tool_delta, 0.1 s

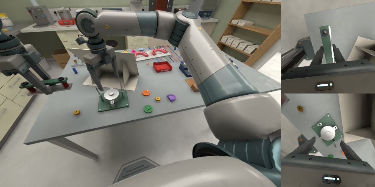R -168 334 386, 1 100 -1, 52 0 85, 110. L -412 302 306, 0 100 0, -23 0 97, 40. Camera 501, 0 74 67, 100 0 0

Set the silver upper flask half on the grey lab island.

R512495508500501500500 L525497497500501500490
